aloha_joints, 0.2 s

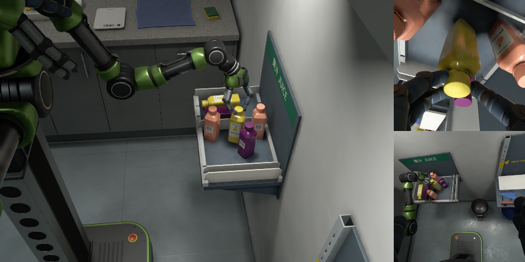R joints 89 90 139 -26 74 -24, 218 -250 1704, 63 20 -75, 11 -98 -17, 126, tips 0 -75 146, 12 74 147, -12 74 147. L joints 2 17 95 10 -69 -159, 645 169 1103, 8 -39 -92, 97 25 -2, 23, tips 0 19 144, 12 -21 146, -12 -21 146. Torso joints 823. Base. Camera 400 -858 2090, 6 68 -73, 100 -9 0
[0.038, 0.291, 1.664, 0.176, -1.196, -2.772, 0.18, 0.000, 0.019, 0.144, 0.012, -0.021, 0.146, -0.012, -0.021, 0.146, 1.558, 1.578, 2.418, -0.455, 1.284, -0.427, 1.00, 0.000, -0.075, 0.146, 0.012, 0.074, 0.147, -0.012, 0.074, 0.147, 0.823, 0.000, 0.000, 0.000]

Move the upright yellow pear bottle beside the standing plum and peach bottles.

[0.036, 0.280, 1.640, 0.180, -1.155, -2.793, 0.07, 0.000, 0.002, 0.138, 0.012, -0.006, 0.141, -0.012, -0.005, 0.140, 1.559, 1.578, 2.418, -0.454, 1.283, -0.428, 1.00, 0.000, -0.075, 0.146, 0.012, 0.074, 0.147, -0.012, 0.074, 0.147, 0.823, 0.000, 0.000, 0.000]
